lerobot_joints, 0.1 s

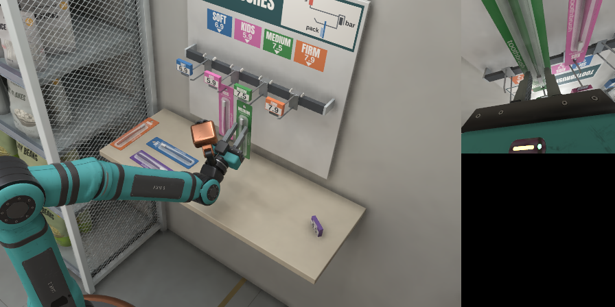R joints -3 -8 133 -21 -61 19, 687 103 249, 85 36 39, -39 92 -1, 25. Camera -11 -777 1111, 46 60 -65, 82 -58 4
{"j1.pos": -3.0, "j2.pos": -8.4, "j3.pos": 132.8, "j4.pos": -21.2, "j5.pos": -60.8, "j6.pos": 18.6, "grip.pos": 23}

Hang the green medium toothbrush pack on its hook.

{"j1.pos": -3.8, "j2.pos": -7.5, "j3.pos": 131.9, "j4.pos": -19.5, "j5.pos": -60.1, "j6.pos": 17.3, "grip.pos": 21}
